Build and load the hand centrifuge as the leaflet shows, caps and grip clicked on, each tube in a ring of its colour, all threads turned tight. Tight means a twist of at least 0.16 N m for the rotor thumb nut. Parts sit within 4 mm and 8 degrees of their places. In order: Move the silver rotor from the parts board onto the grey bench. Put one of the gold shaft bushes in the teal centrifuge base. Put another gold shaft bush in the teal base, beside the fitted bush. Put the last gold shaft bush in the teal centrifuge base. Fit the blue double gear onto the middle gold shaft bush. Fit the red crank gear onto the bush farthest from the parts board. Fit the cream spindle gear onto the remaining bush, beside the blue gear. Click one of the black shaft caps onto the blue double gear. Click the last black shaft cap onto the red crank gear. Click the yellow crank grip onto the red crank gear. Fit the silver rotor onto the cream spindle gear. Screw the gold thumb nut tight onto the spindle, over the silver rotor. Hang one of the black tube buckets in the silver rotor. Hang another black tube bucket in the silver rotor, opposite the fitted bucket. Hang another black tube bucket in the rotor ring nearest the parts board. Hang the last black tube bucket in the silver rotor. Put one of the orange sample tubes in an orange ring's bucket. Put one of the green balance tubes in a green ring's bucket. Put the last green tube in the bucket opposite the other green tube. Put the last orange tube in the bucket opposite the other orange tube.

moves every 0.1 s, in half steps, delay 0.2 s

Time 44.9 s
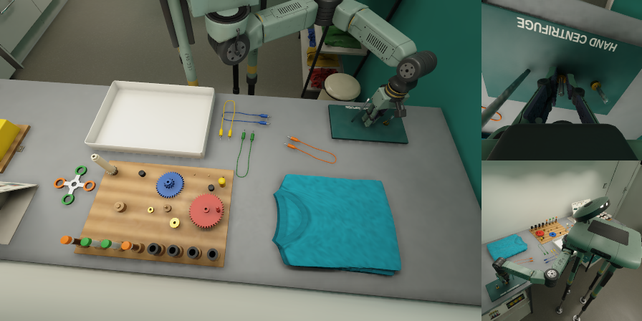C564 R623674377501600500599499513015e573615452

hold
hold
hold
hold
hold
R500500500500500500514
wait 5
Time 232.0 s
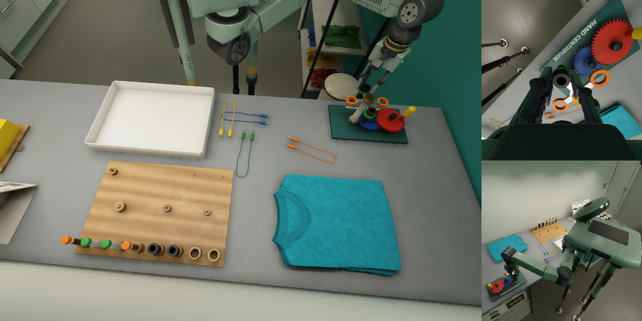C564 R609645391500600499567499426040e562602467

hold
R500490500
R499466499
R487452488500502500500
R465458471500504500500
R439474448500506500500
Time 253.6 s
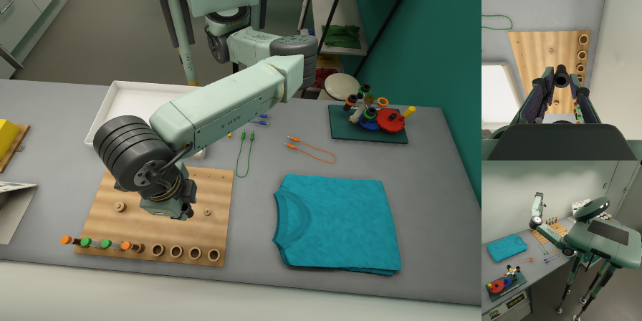C564 R473622284500600499489499401027e535582352

R613498572
R616502572
R614502571
R616500572
R614500573
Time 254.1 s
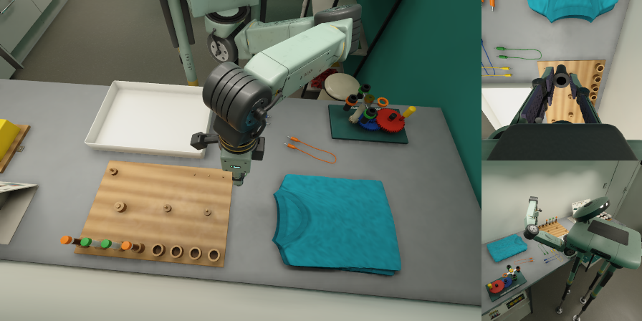C564 R504620303500600499489499401027e558583376

R614502573
R616502572
R617502573501500499500
R617502573e520502609
R614502571e509494610
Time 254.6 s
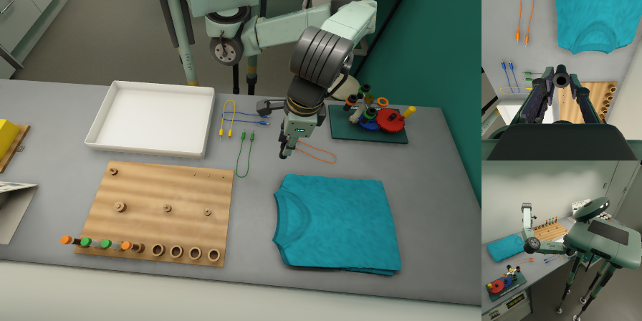C564 R534620323500600500489500401027e572590403

R617500573e507506600
R611500571e496498594
R616500572e490496588
R613500572e494510573
R614500571e488500567
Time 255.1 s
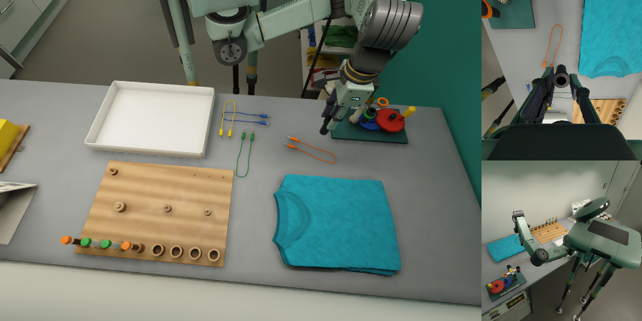C564 R568620344500600500489500401027e573590429

R614502571e483490558
R611500571e488500546
R611500571
R613502569
R611504568
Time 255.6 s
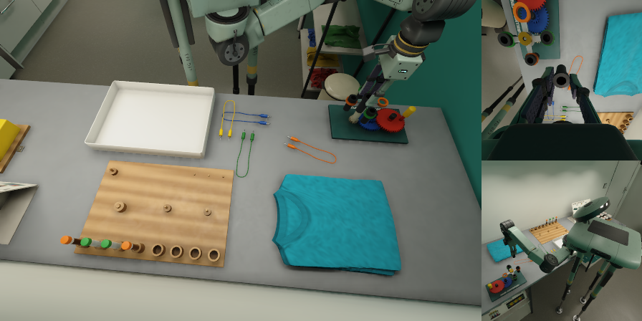C564 R598620363500600500489500401027e570591443

R592512556e492494512
R569526543e492490512
R538538524e498504511
R517546508
R504530498
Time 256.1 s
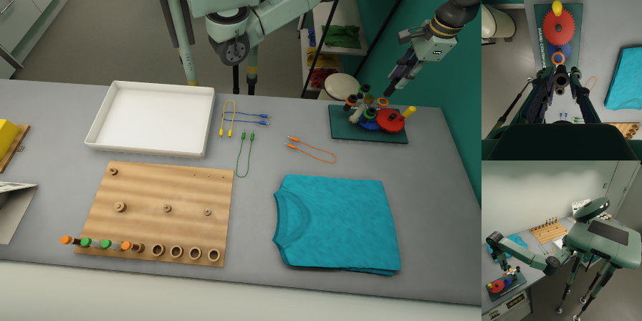C564 R620626377500600500489500401027e569592447

hold
hold
hold
R500500500
hold
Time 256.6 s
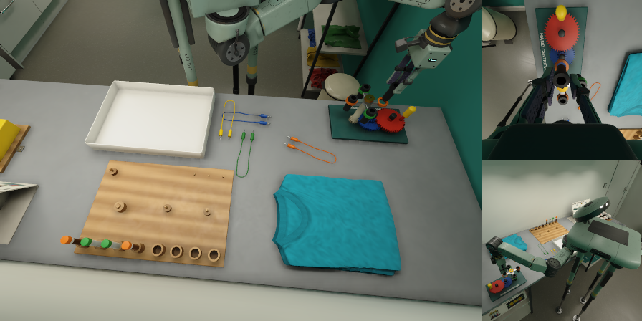C564 R620629377501600500489500401027e570594447

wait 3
R500502500
R500508500499500501500
R500512500
R500512500499500501500
R500510500
R500510500
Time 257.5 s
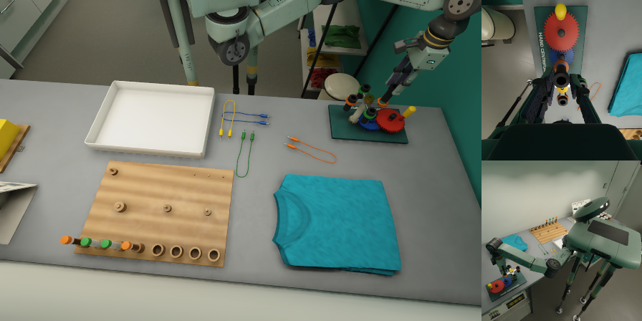C564 R620631377500600499489499401027e570595448

R500512500
R500512500
R500510500
R500510500
R500512500
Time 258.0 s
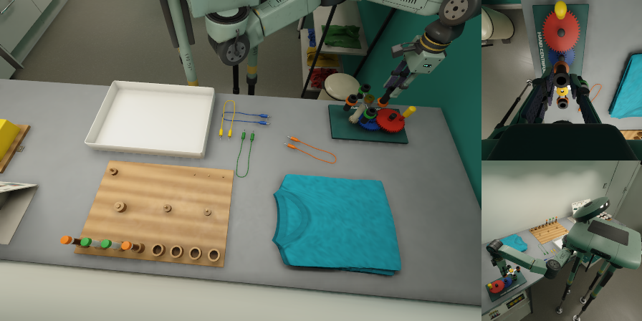C564 R620635377500600499489499401027e570597449

R500512500
R500512500
R500512500
R500512500
R500510500
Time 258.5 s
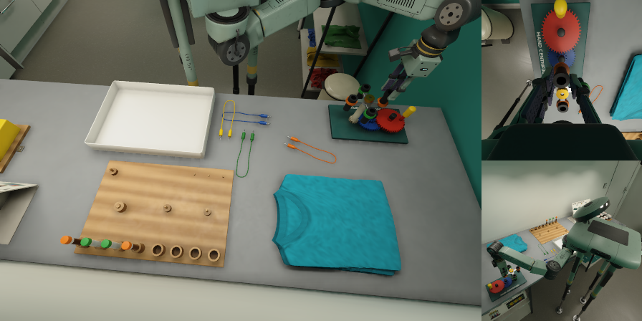C564 R620638377500600499489499401027e570598449

R500510500
R500512500
R500512500
R500512500
R500512500
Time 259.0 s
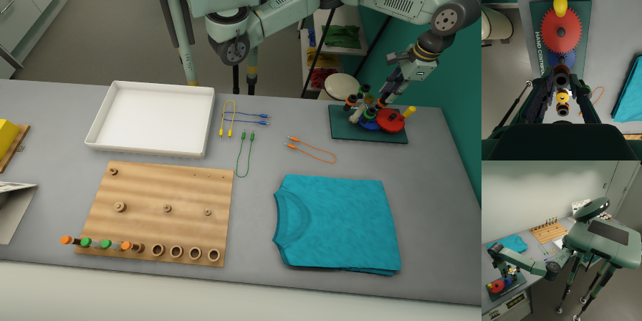C564 R620641377500600499489499401027e571600450

R500512500
R500510500
R500510500
R500510500
R500508500
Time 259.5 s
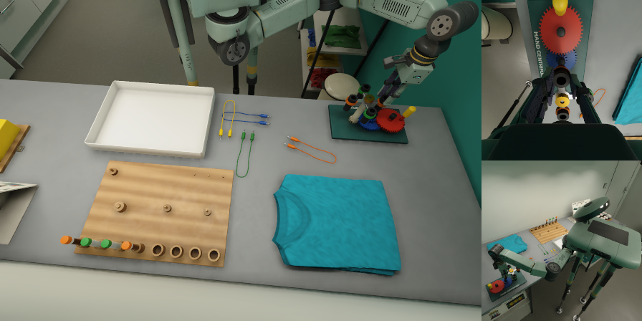C564 R620644377500600499489499401027e571601451

hold
hold
R500500500500500500512
hold
hold
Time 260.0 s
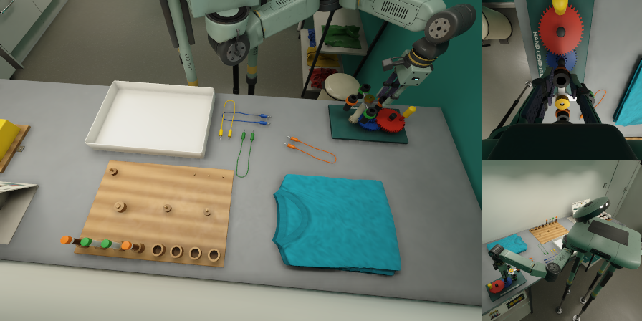C564 R621645377500600499489499401031e571602451

hold
R500496500
R499476499
R494454497
R469450483
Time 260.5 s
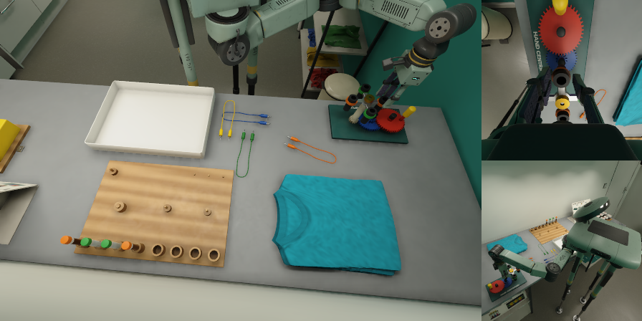C564 R620641377500600499489499401039e571601450

R442462466500500500491
R414480449
R391492436
R382498431
R382500431
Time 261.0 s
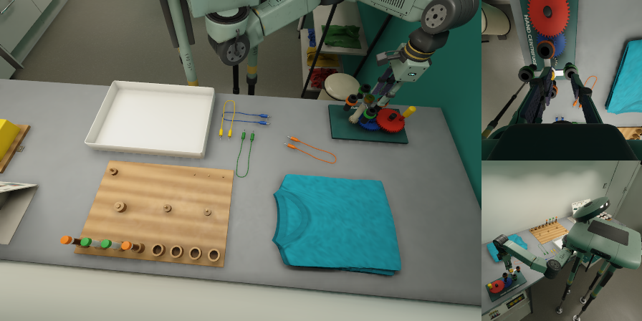C564 R600634365500600499489500401030e570595448

R379500428e504476460
R380500430e503472452
R376500429
R377500430500500503500
R379500428
